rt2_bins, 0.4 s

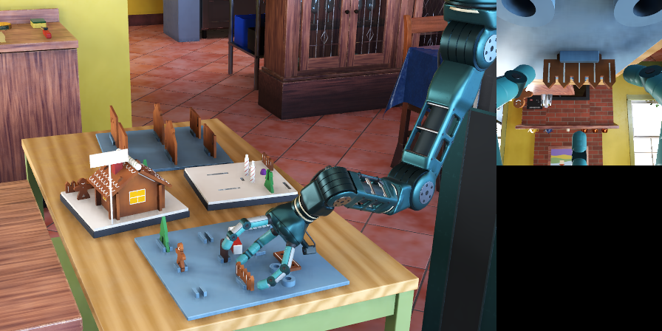R 642 -122 62, 76 -27 -59, 57 72 40, 103, tips 0 -60 153, 52 30 152, -52 30 152. Base. Camera 1558 826 783, -65 -67 -36, -72 69 2

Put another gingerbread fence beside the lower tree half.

0 135 126 122 128 128 128 77 128 128 128 128 128 128 128 128 128 128 128 128
